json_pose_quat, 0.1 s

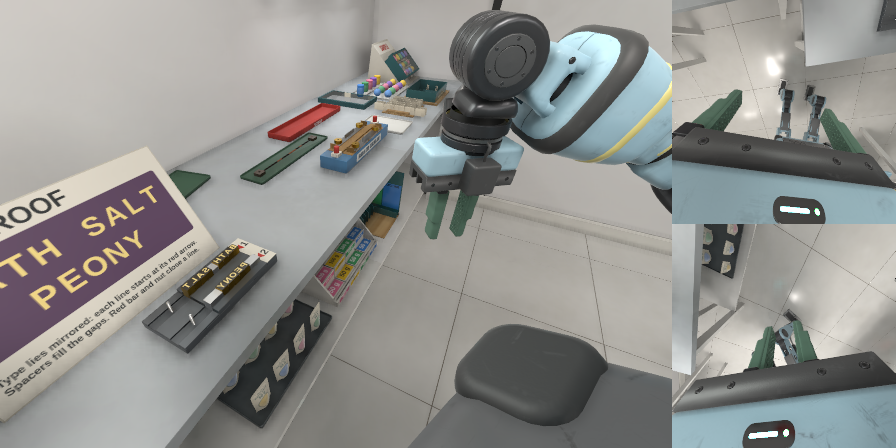R 360 -382 985, 0 2 -100, -49 -87 -1, 26. L 380 209 1107, -1 0 -100, 0 -100 0, 110. Base. Head -40 38. Camera 203 -55 1246, 60 -51 -61, -64 -76 0
{"right": {"position": [0.360, -0.382, 0.985], "rotation": [0.008, -0.967, 0.256, 0.001], "gripper": 0.026}, "left": {"position": [0.380, 0.209, 1.107], "rotation": [0.001, -1.000, -0.001, 0.003], "gripper": 0.110}, "base": [0.000, 0.000, 0.000], "head": [-0.701, 0.659]}

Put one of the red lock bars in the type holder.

{"right": {"position": [0.361, -0.383, 0.984], "rotation": [0.008, -0.967, 0.256, 0.002]}, "left": {"position": [0.380, 0.209, 1.106]}, "base": [0.001, 0.034, -0.062], "head": [-0.699, 0.659]}
